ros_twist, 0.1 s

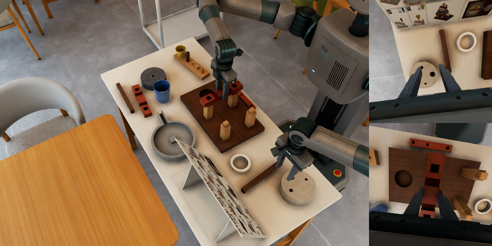R 492 -240 155, 0 0 -100, 1 100 0, 40. L 528 219 176, 0 0 -100, 0 -100 0, 51. Base. Camera 1102 530 1258, -28 -52 -81, -86 51 -4

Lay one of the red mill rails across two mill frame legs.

right_twist: {linear: {x: -0.003, y: 0.000, z: -0.019}, angular: {x: 0.00, y: 0.00, z: 0.00}}
right_gripper: {position: 0.030}
left_twist: {linear: {x: 0.000, y: 0.000, z: 0.000}, angular: {x: 0.00, y: 0.00, z: 0.00}}
left_gripper: {position: 0.051}
cmd_vel: {linear: {x: 0.000, y: 0.000}, angular: {z: 0.00}}
